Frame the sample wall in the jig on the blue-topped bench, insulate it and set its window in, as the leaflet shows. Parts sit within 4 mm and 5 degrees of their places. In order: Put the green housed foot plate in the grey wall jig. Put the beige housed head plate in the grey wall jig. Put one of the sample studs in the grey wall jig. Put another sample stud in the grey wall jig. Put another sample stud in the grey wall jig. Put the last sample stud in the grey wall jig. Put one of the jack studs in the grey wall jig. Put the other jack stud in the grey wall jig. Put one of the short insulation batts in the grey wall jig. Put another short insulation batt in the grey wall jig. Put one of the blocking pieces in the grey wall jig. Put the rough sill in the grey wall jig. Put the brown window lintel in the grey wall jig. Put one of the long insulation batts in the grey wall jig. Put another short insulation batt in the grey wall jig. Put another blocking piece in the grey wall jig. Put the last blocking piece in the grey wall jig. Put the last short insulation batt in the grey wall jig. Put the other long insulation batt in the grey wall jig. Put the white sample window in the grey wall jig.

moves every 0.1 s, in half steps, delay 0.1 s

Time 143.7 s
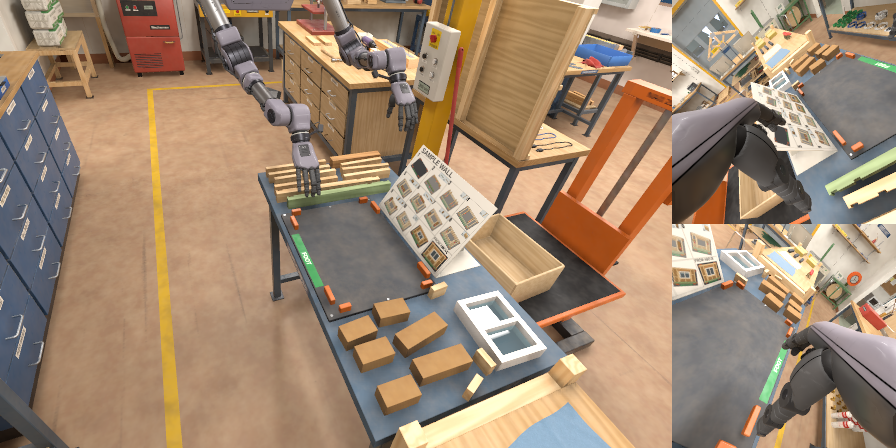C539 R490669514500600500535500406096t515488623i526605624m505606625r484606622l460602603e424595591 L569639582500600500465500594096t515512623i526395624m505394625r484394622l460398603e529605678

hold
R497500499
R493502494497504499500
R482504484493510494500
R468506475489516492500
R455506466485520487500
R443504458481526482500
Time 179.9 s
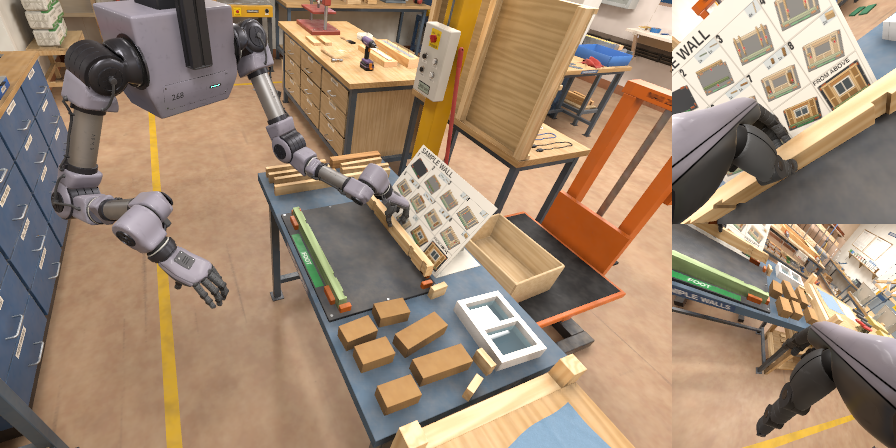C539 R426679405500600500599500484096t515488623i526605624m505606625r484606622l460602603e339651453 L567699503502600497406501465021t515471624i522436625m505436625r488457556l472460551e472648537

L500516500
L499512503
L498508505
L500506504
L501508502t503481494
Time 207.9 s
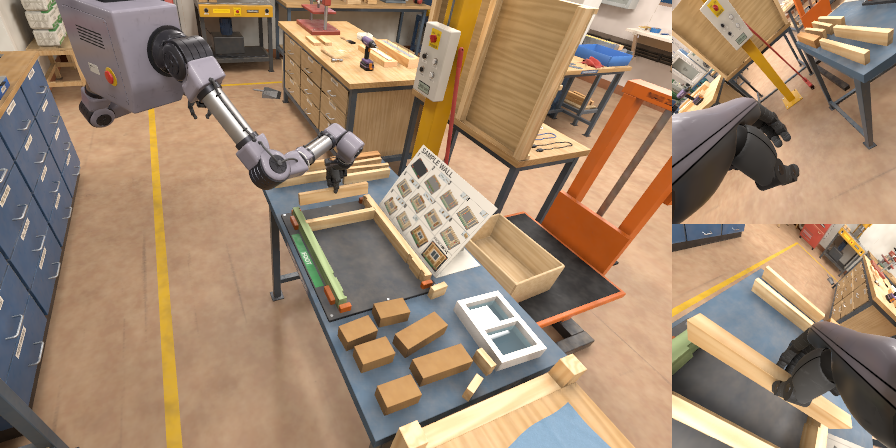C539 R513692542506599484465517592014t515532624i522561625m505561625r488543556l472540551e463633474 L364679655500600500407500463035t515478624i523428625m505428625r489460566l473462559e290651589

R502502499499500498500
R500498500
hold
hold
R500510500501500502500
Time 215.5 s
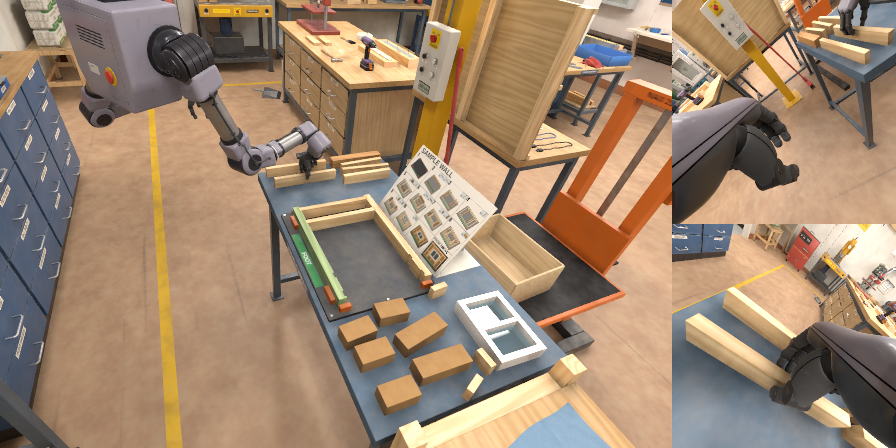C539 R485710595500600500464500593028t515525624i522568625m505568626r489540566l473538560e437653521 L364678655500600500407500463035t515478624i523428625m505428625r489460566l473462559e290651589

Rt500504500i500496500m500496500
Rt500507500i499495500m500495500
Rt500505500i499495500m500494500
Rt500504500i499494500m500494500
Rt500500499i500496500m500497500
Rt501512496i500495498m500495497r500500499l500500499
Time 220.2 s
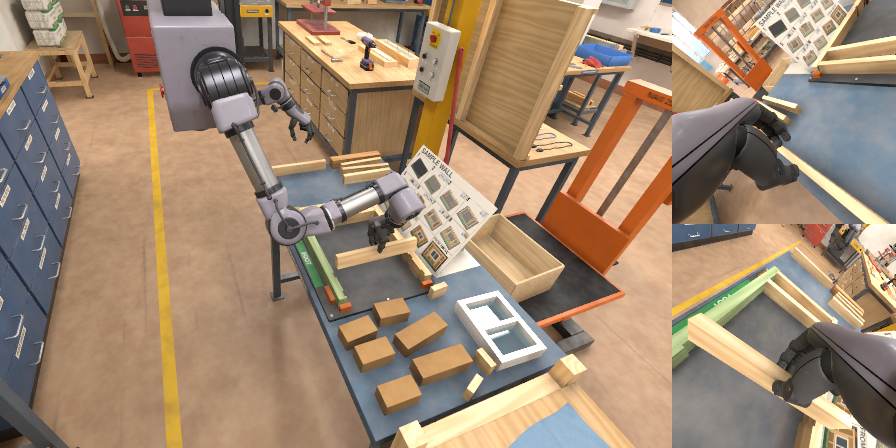C539 R546690462506599485465517592014t515533624i522562625m505562625r488543556l472540551e477645430 L478678613500600500401500515035t515478624i523428625m505428625r489460566l473462559e381651594

hold
R500500500
R498510496
R495520494501500502500
R493524490502500504500
R496522491
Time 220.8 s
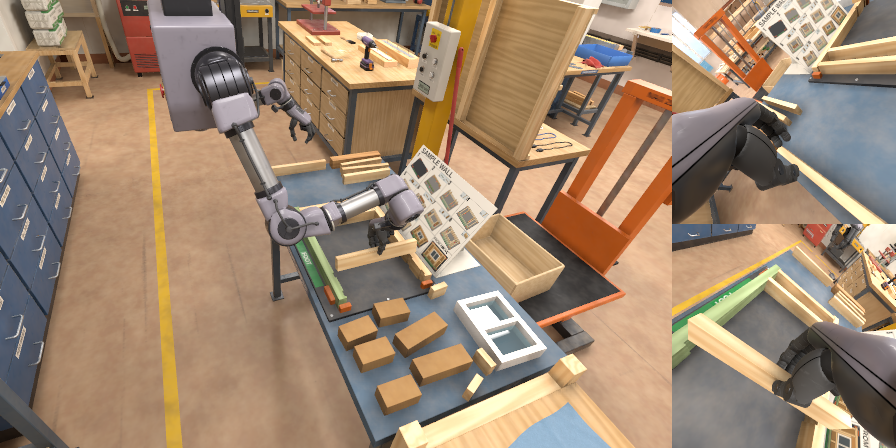C539 R545692461505599485465516592014t515533624i522562625m505562625r488543556l472540551e477645430 L478678612500600500401500515035t515478624i523428625m505428625r489460566l473462559e381651593

R497516495
R497510499500498500500
R500506500t503520493i499488495
R502508499500500500500
R499506498
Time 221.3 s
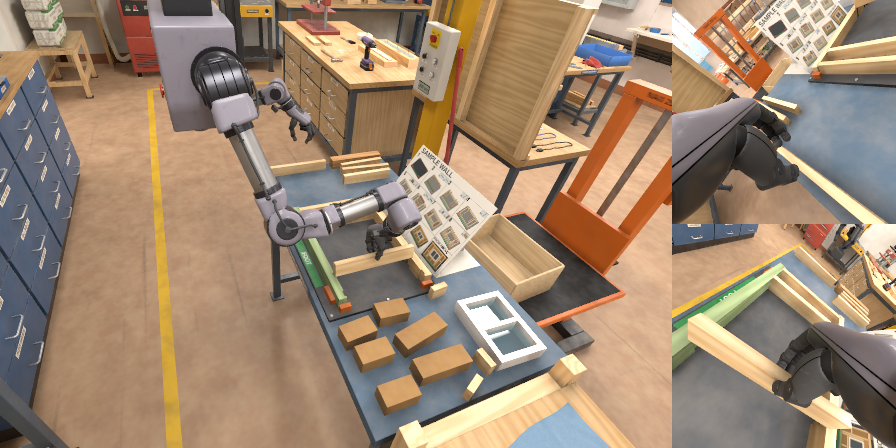C539 R544696460505599485463515592014t515533624i522562625m505562625r488543556l472540551e476646431 L478678612500600500401500515035t515478624i523428625m505428625r489460566l473462559e381651593

R496504500t503522492
R496502502
R500502504t503524491i499487496m500489495
hold
R499502503503500501500
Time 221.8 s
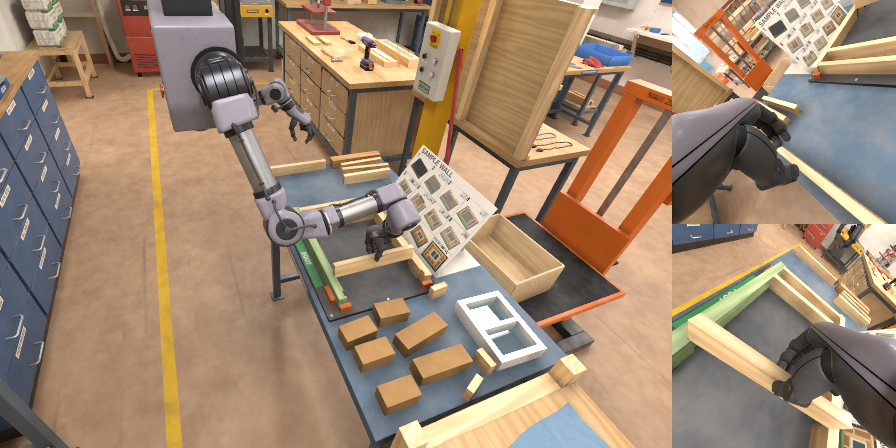C539 R544697460505599485464515592014t515533624i522562625m505561625r488543556l472540551e476646431 L478678612500600500401500515035t515478624i523428625m505428625r489460566l473462559e381651593

R501502497511500504500
R502504490519500507500
R505508487521500508500t503522491
R506512489521500508500
R504508494513500505500
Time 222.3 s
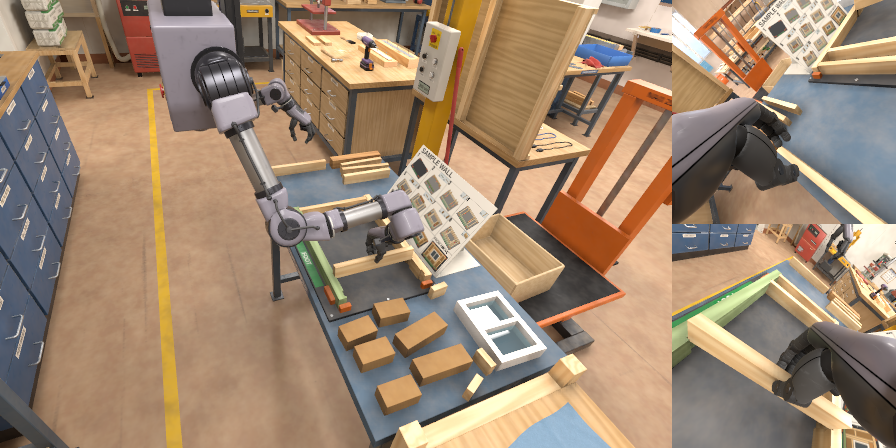C539 R544698459501600494463506593014t515533624i522562625m505561625r488543556l472540551e478644427 L479678612500600500401500515035t515478624i523428625m505428625r489460566l473462559e381651593

hold
hold
R500512500
R500526500
R500530500
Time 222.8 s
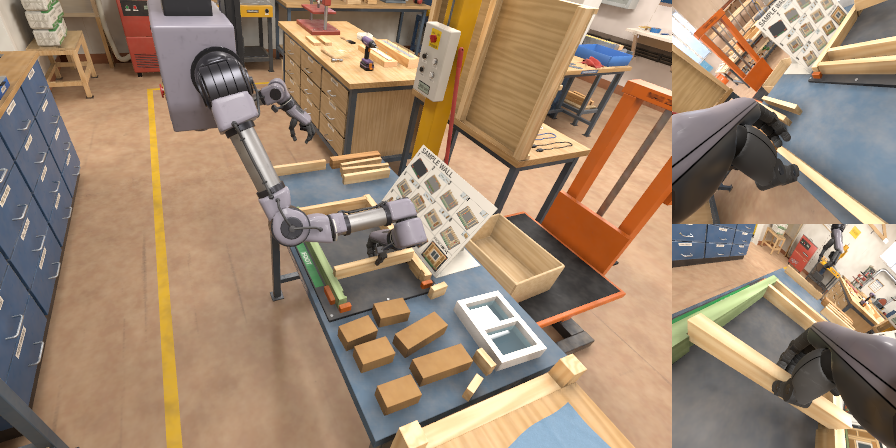C539 R545700458498600502463498593014t515533623i522562625m505561625r488543556l472540551e479643427 L478678612500600500401500515035t515478624i523428625m505428625r489460566l473462559e381651593

R500528500
R500522500
R500514500
hold
hold
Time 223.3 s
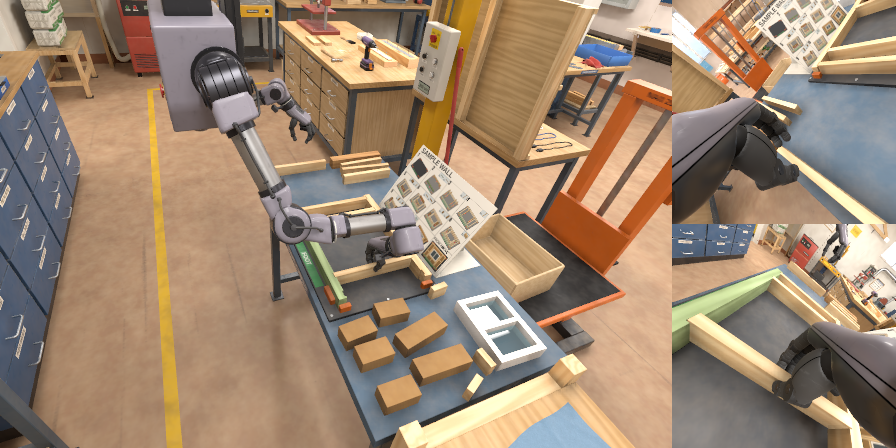C539 R545707458498600502463498593014t515533623i522562625m505561625r488543556l472540551e480644430 L478678613500600500401500515035t515478624i523428625m505428625r489460566l473462559e381651593

hold
R500502500t501512497i500493498m500494498
Rt500501500i500499500m500499500
Rt500499500i500501500m500501500
hold
Rt500500499i500501500m500501500
R500500500t500499500i500501500m500501500
R500492500t500496500i500505500m500505500r500500501
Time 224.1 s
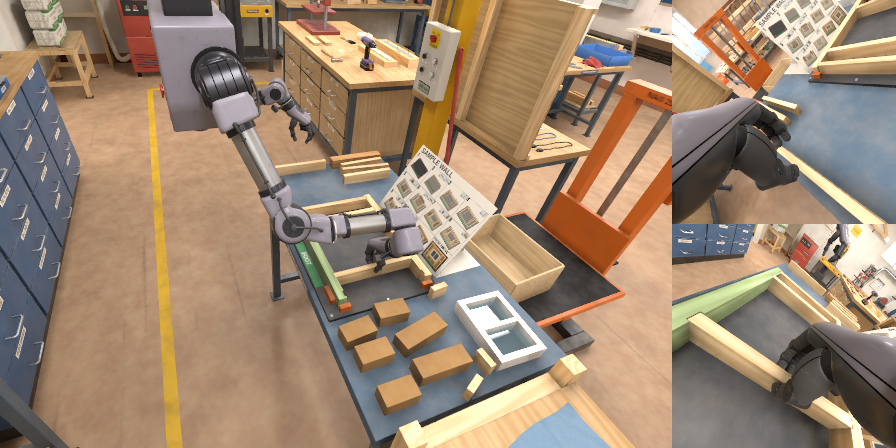C539 R545708458498600502463498593018t515530624i522564626m505563625r488543556l472540551e480644431 L478678612500600500401500515035t515478624i523428625m505428625r489460566l473462559e381651593

R500478500t500494501r500498505l500499504
R500454500499500498500t500496501r500497506l501498505
R500440500496500497500r500498507l501498506
R499456498r500499505l500499504
R500484500r500500504l500500503
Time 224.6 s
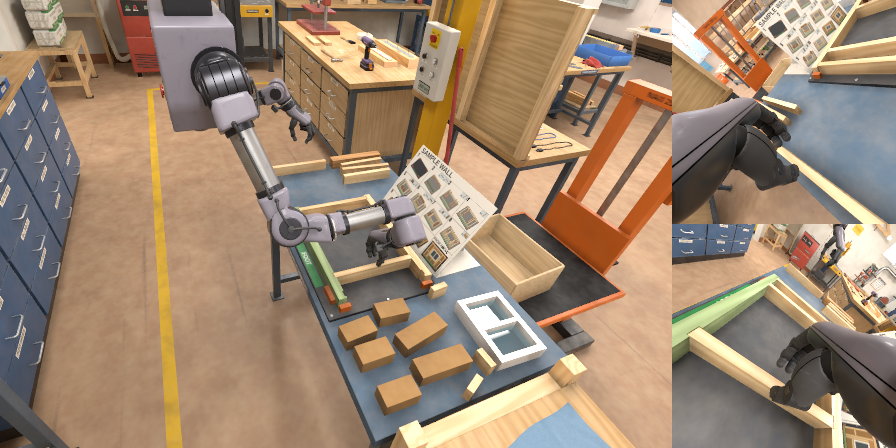C539 R545698458500600500463500593028t515525625i522568625m505568625r489540563l473538557e479643426 L478678612500600500401500515035t515478624i523428625m505428625r489460566l473462559e381651593

hold
Rl500500501
R498498501500502500500 L500500500500502500500i500501500m500501500
R495490504500508500500 L498504501500508500500t500496500i500503500m500503500
R493482510500516500500 L496510502500516500500t501494500
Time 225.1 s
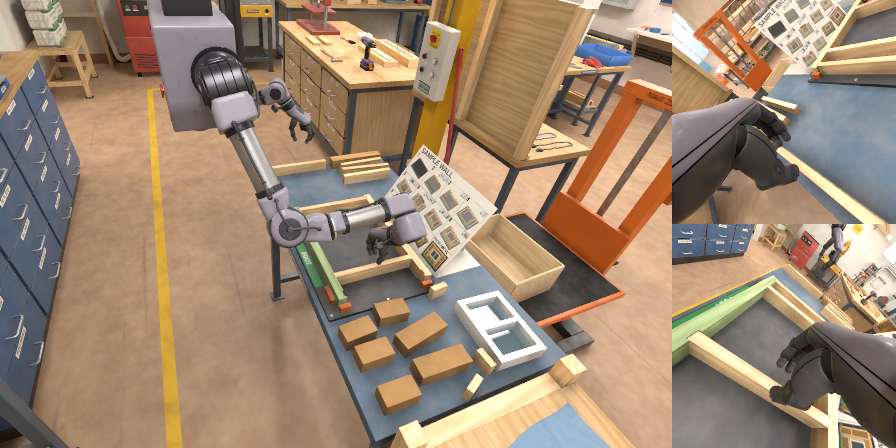C539 R545697459500600500464500593028t515525625i522568625m505568625r489540566l473538559e478642425 L478679612500600500401500516035t515478624i523429625m505429625r489460566l473462559e381651594

R490474516500526500500 L495516503500526500500t500500501i500501500m500501500
R487468519500532500500 L495520503500534500500t500499500i500501500m500501500
R485468520502534499500 L495522503500538500500t500493498i500504499m500504499r500500499
R486472522502534499500 L495522503499538498500t500499500i500501500m500501500r500500501
R484476523500536500500 L495522503499538498500t500497500i500501500m500501500r500499500
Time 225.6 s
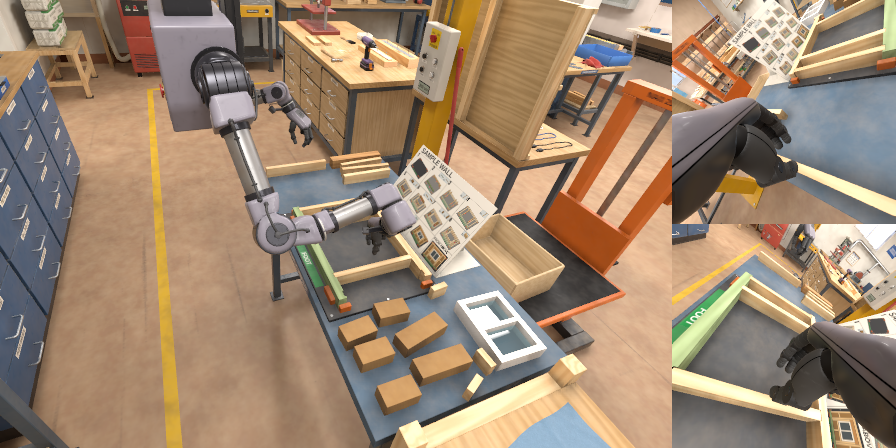C539 R542690463500600500486500599028t515525625i522568625m505568625r489540566l473538559e471641417 L477683613500600500408499539027t515473624i522432625m505432625r489460566l473462559e380648600

R484480523500534500500 L493520503500538500500t500504501i500498501m500498501r500500501
R484484523502534499500 L495520503500538500500
R484484523502534499500 L495522503498538501500
R484486523500534500500 L493522503498536501500
R486484522500536500500 L495522503500538500500
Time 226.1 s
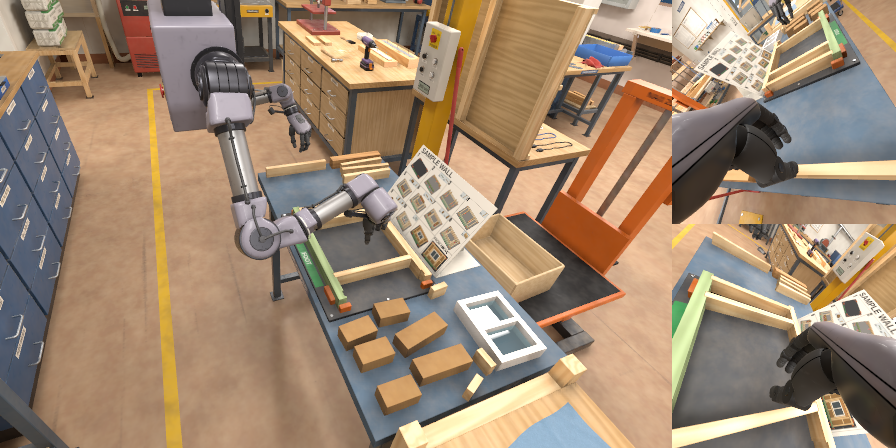C539 R538685469500600500518500598028t515525625i522568625m505568625r489540566l473538559e462641412 L476689614500600500427500569028t515475624i522431626m505432625r489460566l473462559e385646605

R486486522500536500500 L495522503500538500500
R483486521500534500500 L495524503500536500500
R484486523500534500500 L494532505501536502500
R484484523500534500500 L495538503501534502500
R488486517500528500500 L498538501500522500500
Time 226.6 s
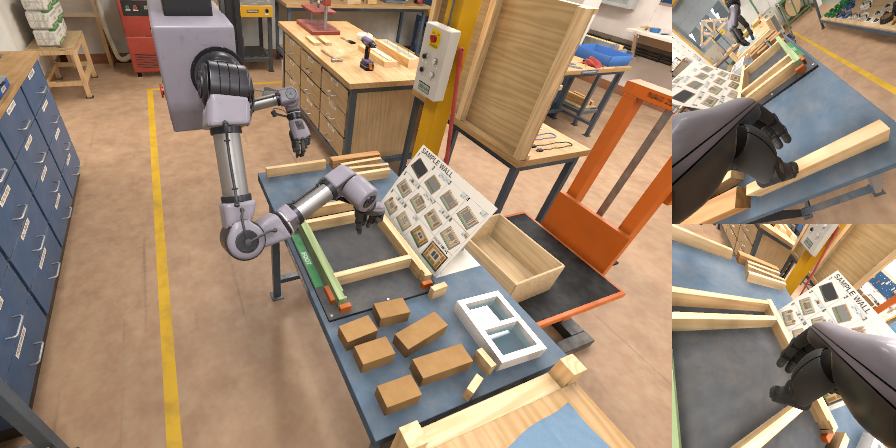C539 R533680475500600500552500585028t515525625i522568625m505568625r489540566l473538559e453646417 L474697614500600500458500591029t515475624i522431626m505432625r489460566l473462559e393648604

R491490513500520500500 L498534501
R494496507500512500500 L497522499501502502500
hold
hold
L500500500
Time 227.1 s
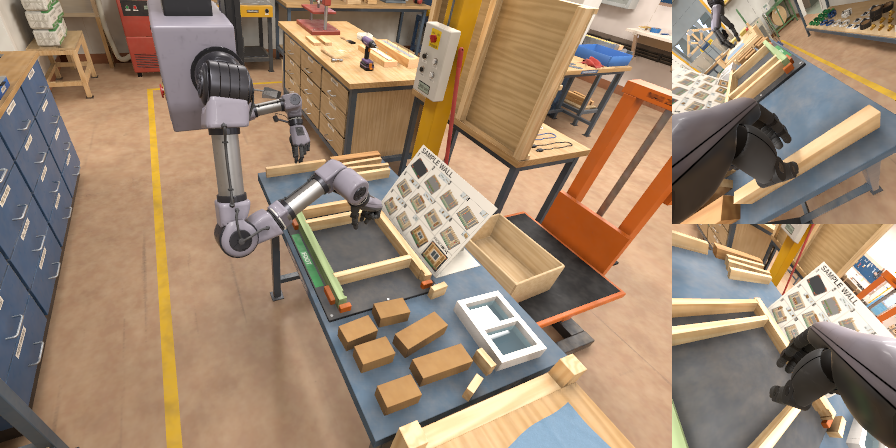C539 R532678477500600500563500578028t515525625i522568625m505568625r489540566l473538559e447651424 L473702614500600500465500594029t515475624i522431626m505432625r489460566l473462559e398650601

hold
hold
L502514499
L502528499
L502532499
L500526500
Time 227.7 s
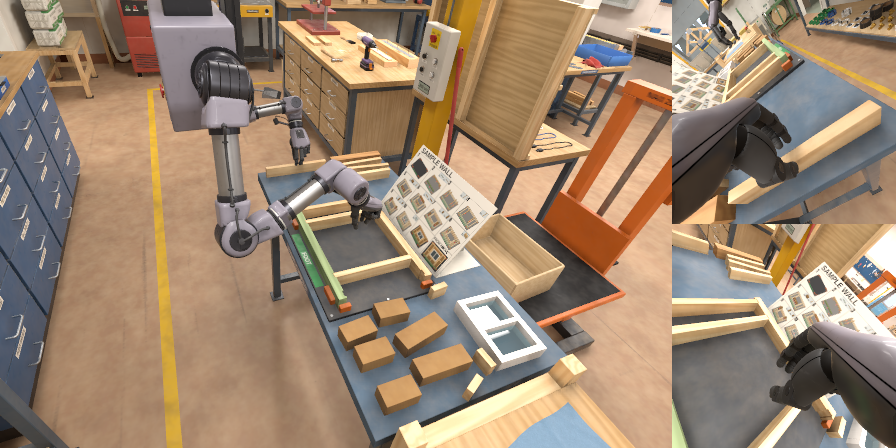C539 R532678477500600500563500578028t515525625i522568625m505568625r489540566l473538559e447651424 L474705614499600500465500594029t515475624i522431626m505432625r489460566l473462559e399651600

L501522502
L500518500
hold
L500502500
hold
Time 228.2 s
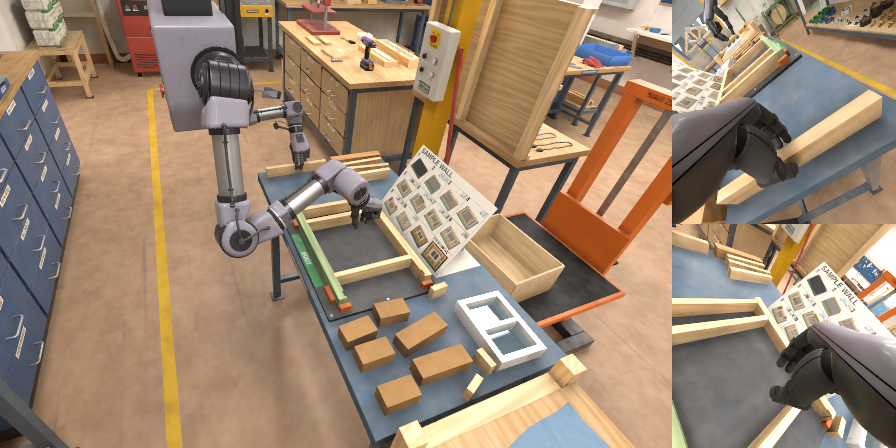C539 R532678477500600500563500578028t515525625i522568625m505568625r489540566l473538559e447651424 L474711614500600500465500594029t515475624i522431626m505432625r489460566l473462559e400652598

hold
Lt500498500i500503500m500502500
Lt500495500i499506500m500505500
Lt500492500m500505500
Lt500496500i499506500m500506500
Lt500496500i499506500m500506500
Lt500496499i500503499m500502499
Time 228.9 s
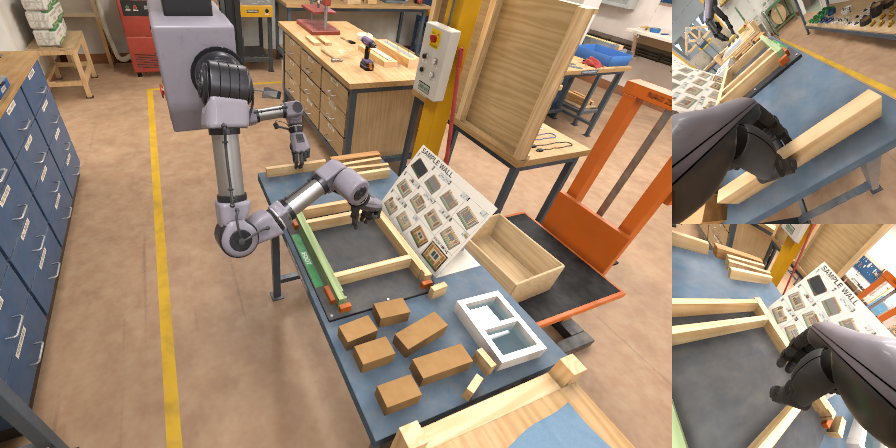C539 R532678477500600500563500578028t515525625i522568625m505568625r489540566l473538559e447651424 L474711615500600500465500593018t515469624i522437626m505437626r489460566l473462559e400652598

Lt502484495i499508497m500506497r500500497l500500498
Lt503473490i499512495m500510494
L500498500t503475491r500500497l500500497
L500486500i499513495m500512495r500500497
L500470500t503476491r500500497l500500498
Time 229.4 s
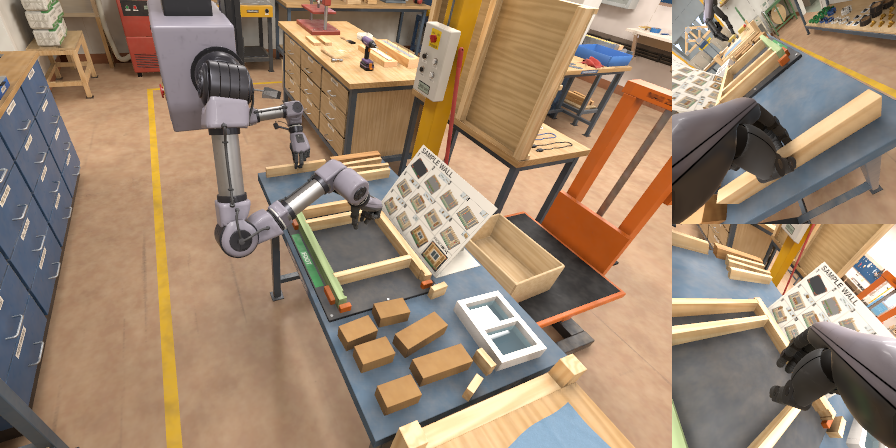C539 R532678477500600500563500578028t515525625i522568625m505568625r489540566l473538559e447651424 L474711614500600500465500593014t515468624i522439625m505439625r489460563l473462557e400652598

L500454500t503477491m500511496r500500497l500500498
L500444500i499512496r500500497l500500498
L501440502t503478492m500510496l500499498
L500440500i499512496r500499497l500499498
L500448500499500498500t502480492i499512496l500499498
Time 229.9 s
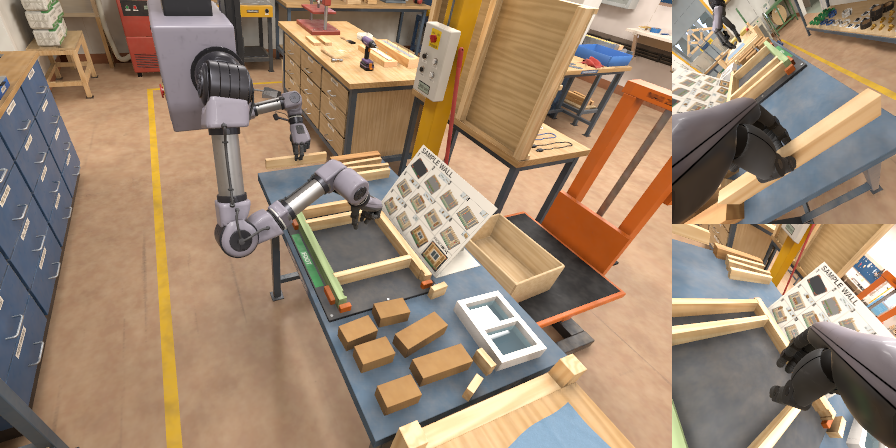C539 R532678477500600500563500578028t515525625i522568625m505568625r489540566l473538559e447650424 L474699614500600500465500593014t515467624i522439625m505438625r489460559l473462554e397650602

L500460500t502480493l500499498
L500478500t502481493i499511496r500499499
Lm500509495l500499499
hold
hold
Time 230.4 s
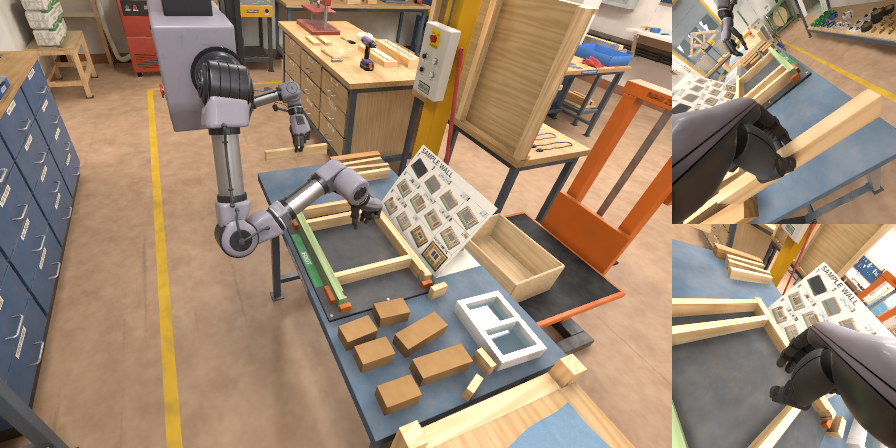C539 R532678477500600500563500578028t515525625i522568625m505568625r489540566l473538559e447650424 L474690614500600500465500593014t515468624i522439625m505439625r488458556l472460551e395647606

Lt503479492i499511496m500510496r500499499 B500500498
L500498500 B499499492
Lt503478492i499512496r500499500 B498498482
B497497472
B496496463
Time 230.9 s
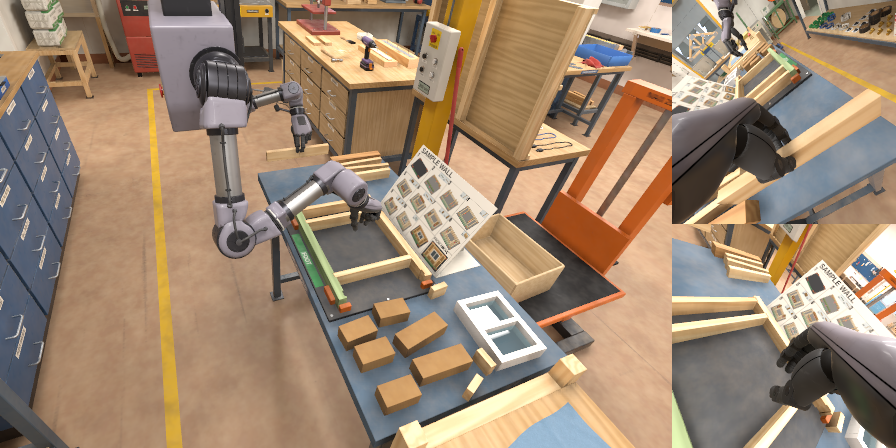C539 R531678475500600500564500577028t515525625i522568625m505568625r489540566l473538559e445651423 L475690613500600500466500594014t515467624i522439625m505438625r488457555l472460551e397647606

B495495455
B495494447
B494493440
B493492434
B492491428
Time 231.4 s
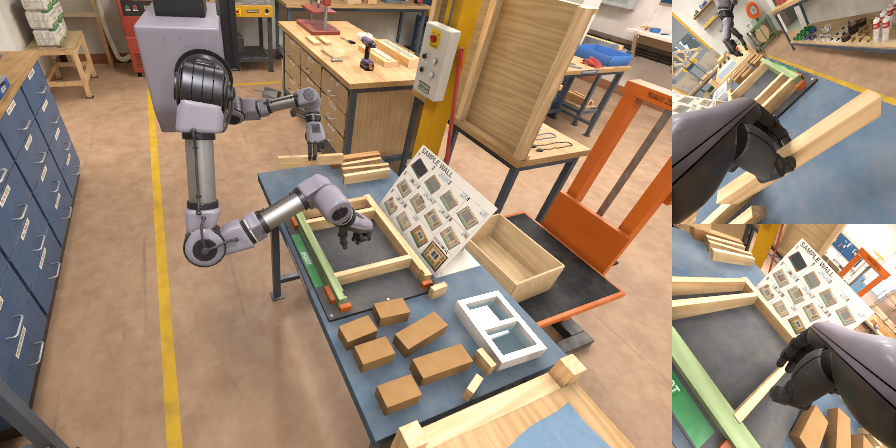C539 R522678450500600501577500564028t515525625i522568625m505568625r489540566l473538559e428650415 L492690596500600500484500599014t515467624i522438625m505438625r488457556l472460551e413647604

B492491423
B492491421
B492491419
B491490416
B491490417
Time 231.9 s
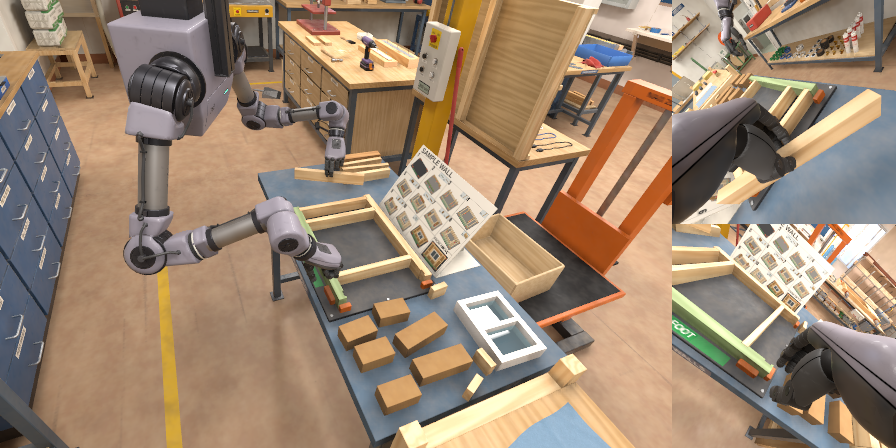C539 R498678416500600501592500540028t515525625i522568625m505568625r489540566l473538559e398650408 L511690565500600500512500599014t515467624i522438625m505438625r488457556l472460551e437647594

B491491419
B491491420
B492491424
B493492428
B493493433
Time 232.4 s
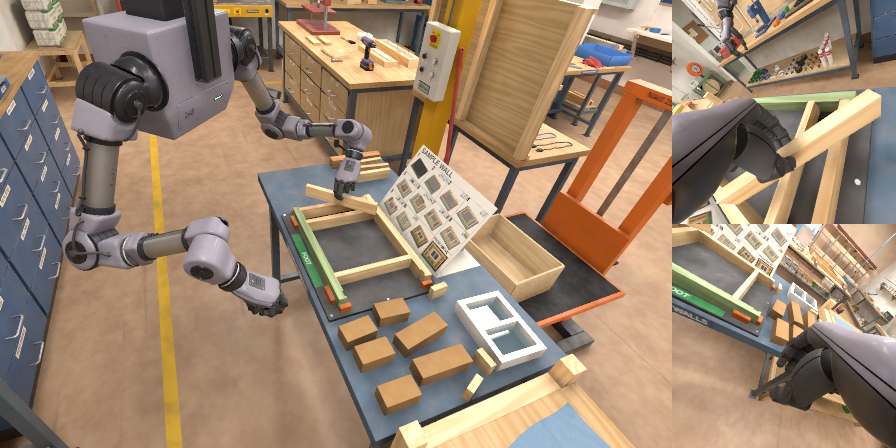C539 R464678389500600501599500511028t515525625i522568625m505568625r489540566l473538559e366650410 L519690527500600500541500591014t515467624i522438625m505438625r488457556l472460551e458647576

B494493441
B495494448
B496495456
B496496463
B497496472
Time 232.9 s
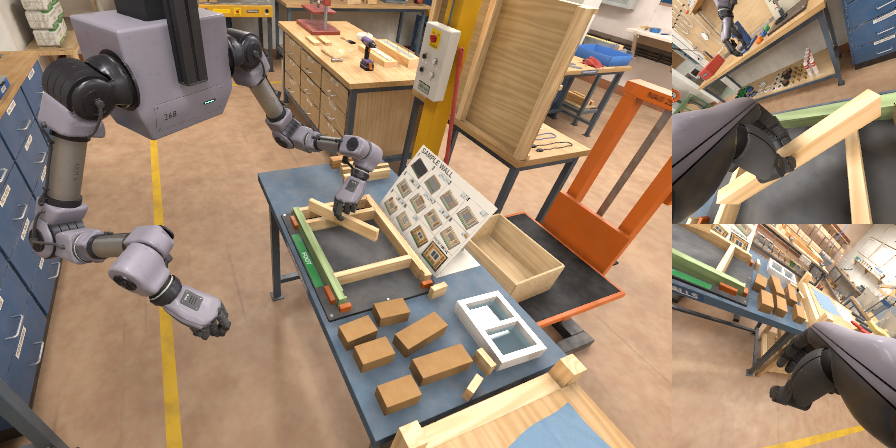C539 R436678376501600500599500490028t515525625i522568625m505568625r489540566l473538559e345650418 L519690499500600500559500581014t515467624i522438625m505438625r488457556l472460551e470647561

B498497482
B499499492
hold
hold
hold
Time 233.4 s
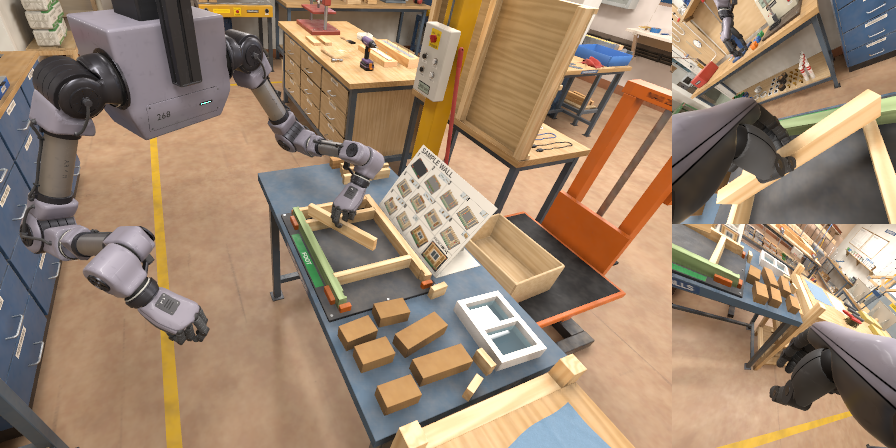C539 R427678374500600500599500484028t515525625i522568625m505568625r489540566l473538559e339650421 L518690492500600500564500577014t515467624i522438625m505438625r488457556l472460551e472647556

hold
hold
L509500487500492500500
L521500468503482501500
L532498450505472502500
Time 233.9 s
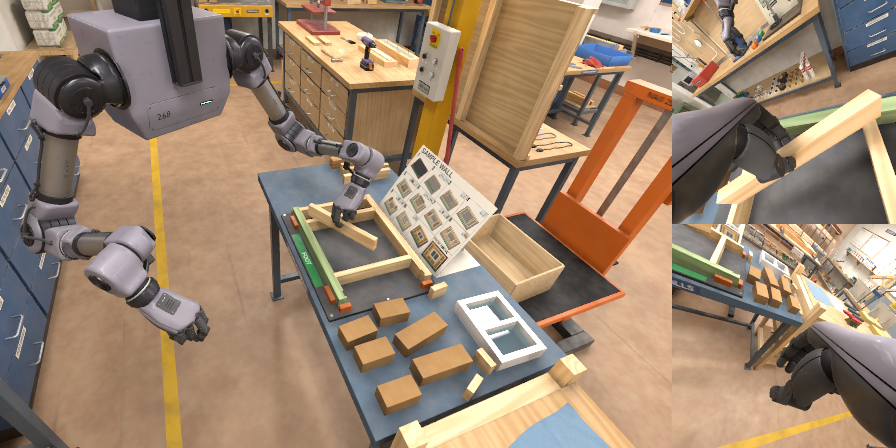C539 R427679374500600500599500484028t515525625i522568625m505568625r489540566l473538559e339651421 L519690491500600500562500578014t515467624i522438625m505438625r488457556l472460551e472648556

L538498440505468502500
L540498435506464499500
L542498434506462499500
L542498434506462499500
L542498434506464499500
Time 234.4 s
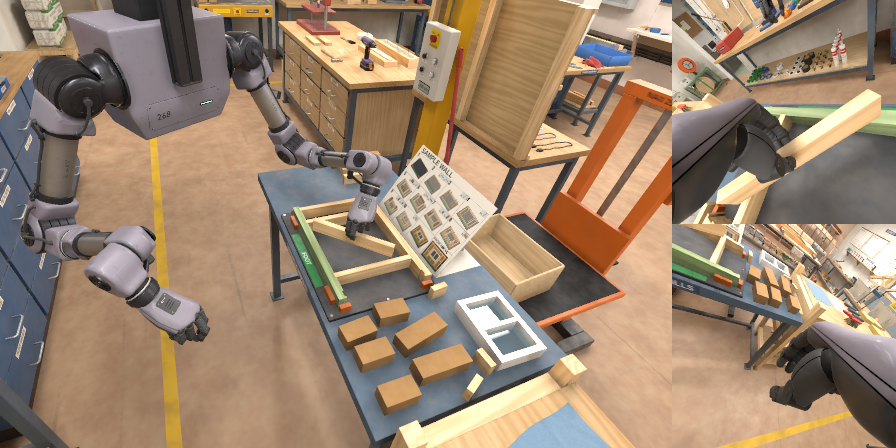C539 R427678374500600500599500484028t515525625i522568625m505568625r489540566l473538559e340651421 L528690476498600504537497593014t515467624i522438625m505438625r488457556l472460551e474651537

L540498435506464499500
L541500437507464497500
L541500437507464497500
L542498434507464497500
L544498433507462497500
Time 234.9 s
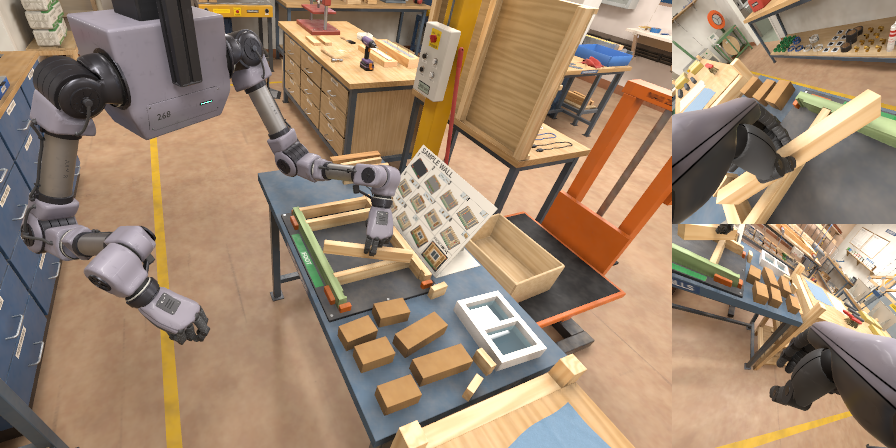C539 R427678374500600500599500484028t515525625i522568625m505568625r489540566l473538559e340651421 L539690459495599510504491599014t515467624i522438625m505438625r488457556l472460551e476649517

L542498434509462496500
L540502435508464494500
L538506440506468495500
L530514455505476496500
L518518476503486496500
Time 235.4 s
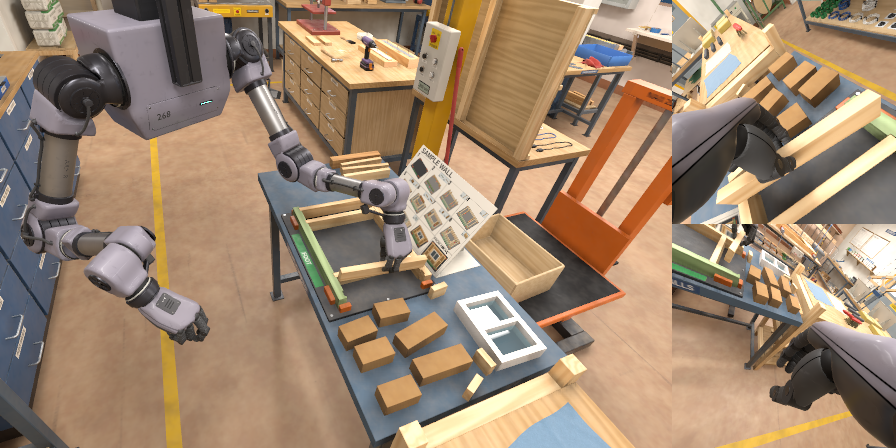C539 R427678374500600500599500484028t515525625i522568625m505568625r489540566l473538559e340651421 L550691442493599515472484595014t515467624i522438625m505438625r488457556l472460551e479641498

L506514493
L502506499501498497500
hold
hold
L501510502
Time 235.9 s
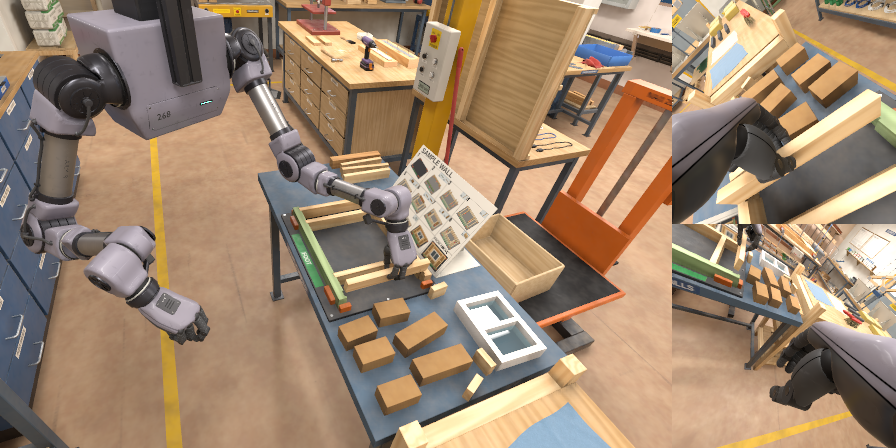C539 R427678374500600500599500484028t515525625i522568625m505568625r489540566l473538559e339651421 L552693439494599516465483592014t515467624i522438625m505438625r488457556l472460551e480639495

L499518503497500499500
L499518503
L500512500
L499506498
L496502497
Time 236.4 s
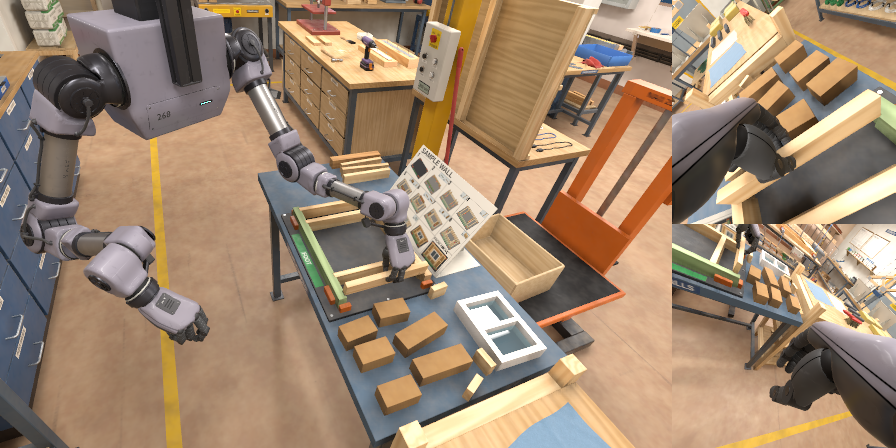C539 R427678374500600500599500484028t515525625i522568625m505568625r489540566l473538559e339651421 L552697440494599515465484592014t515467624i522438625m505438625r488457556l472460551e480640495

L499502498
L504502498
L505500496t502479493
L503500496
L501502502492500497500
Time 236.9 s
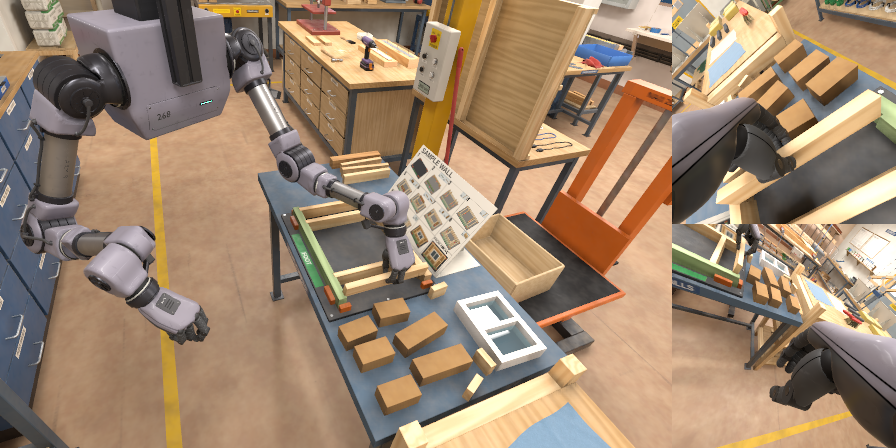C539 R427678374500600500599500484028t515525625i522568625m505568625r489540566l473538559e339651421 L552698439494599515465484592014t515467624i522438625m505438625r488457556l472460551e480639495

L497504508481500493500
L495510513478500490500
L495514513479500492500
L499508507487500495500t503480493m500509496
L502502504
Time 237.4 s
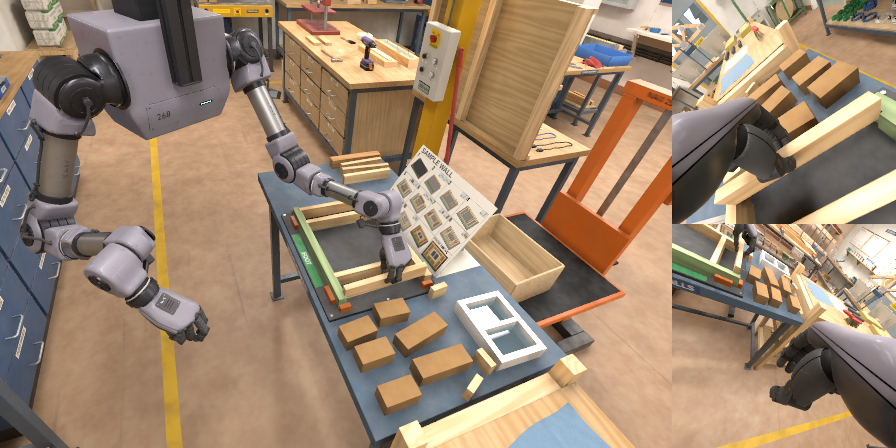C539 R427678374500600500599500484028t515525625i522568625m505568625r489540566l473538559e339651421 L551700440499600502465498594014t515468624i522439625m505439625r488457556l472460551e476645502

hold
hold
L500512500
L500524500
L500530500
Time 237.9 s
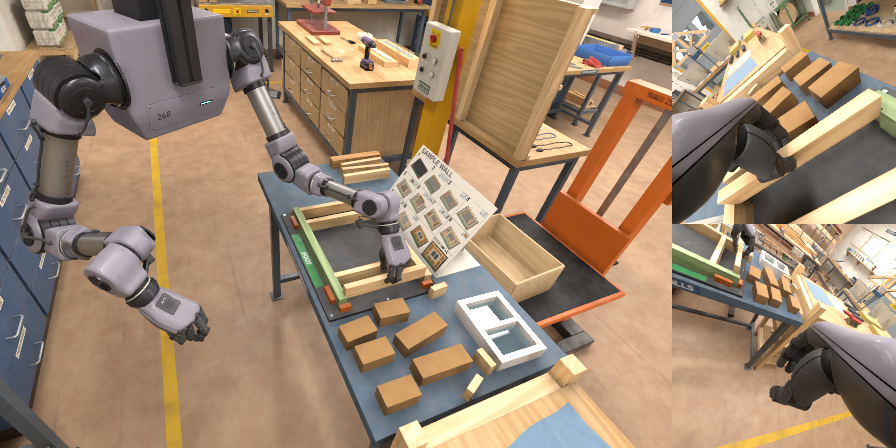C539 R427678374500600500599500484028t515525625i522568625m505568625r489540566l473538559e339651421 L551701441500600499465501594014t515468624i522439625m505439625r488457556l472460551e475645503

L501528502
L501522502
L501516502
hold
hold
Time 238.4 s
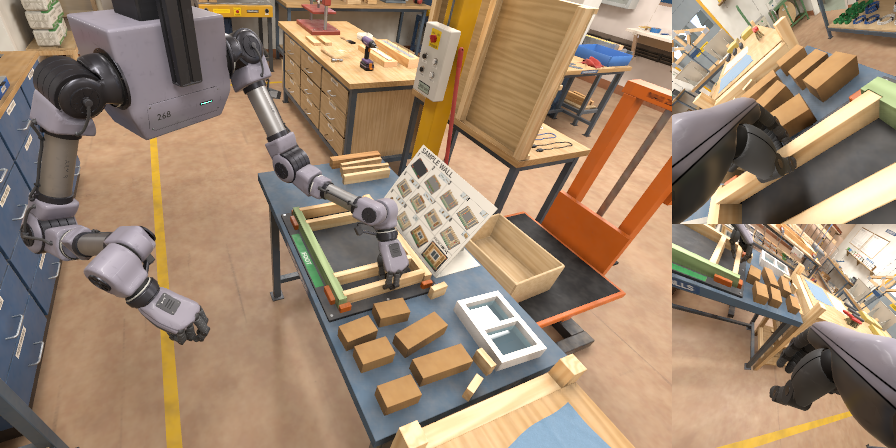C539 R427678374500600500599500484028t515525625i522568625m505568625r489540566l473538559e339651421 L551707441500600499465501594014t515468624i522439625m505439625r488457556l472460551e476645503

hold
L500502500t501490497i500506498m500504498
Lt500501500i500501500m500501500
Li500499500m500499500
hold
L499502503t500500499i500499500m500499500
L499500503t500501500i500499500m500499500
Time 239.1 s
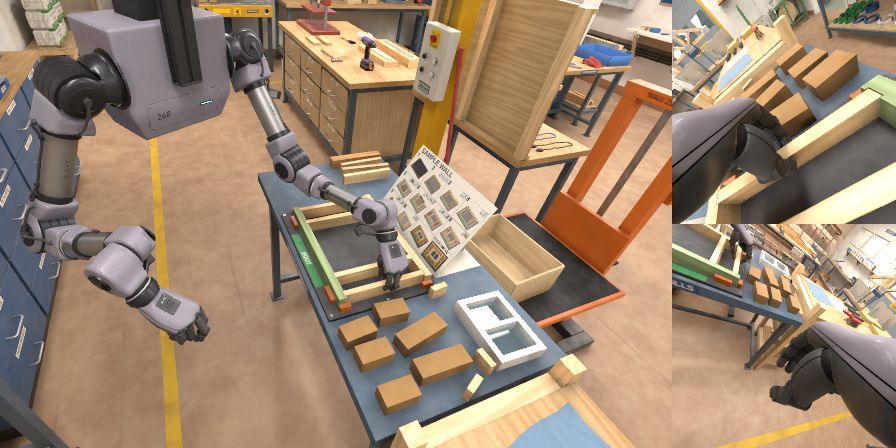C539 R427678374500600500599500484028t515525625i522568625m505568625r489540566l473538559e339651421 L551708441500600499465501594018t515470624i522437626m505437625r488457556l472460551e476645503

L500490500t500505500i501495500m500495500
L500478500i501493499m500494499r500502504l500501504
L500454500i500495499r500503506
L500440500i500499500m500499500r500503507l500501504
L502456499r500501506l500501504
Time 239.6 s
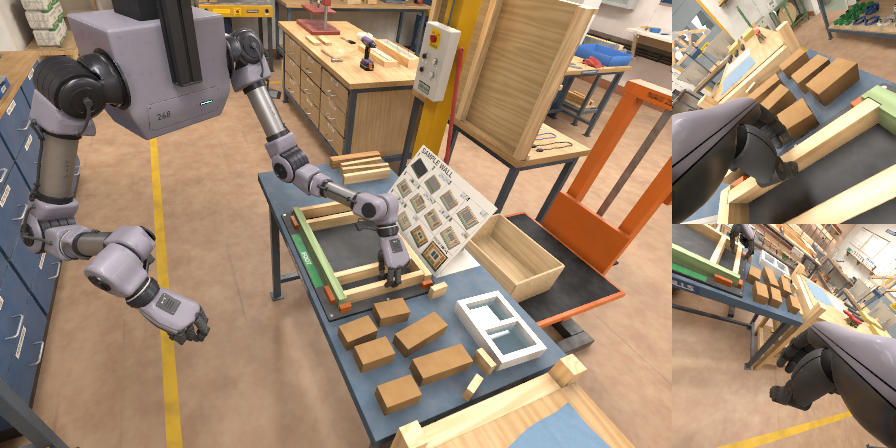C539 R427678374500600500599500484028t515525625i522568625m505568625r489540566l473538559e339651421 L551701441500600499465501594029t515474624i523431625m505431625r489460561l473461554e475646504

L500484500l500501504
L500498500
Lr500500501l500501502
R500502500t500501500i500499500m500499500 L499498503
R500518500 L488486517
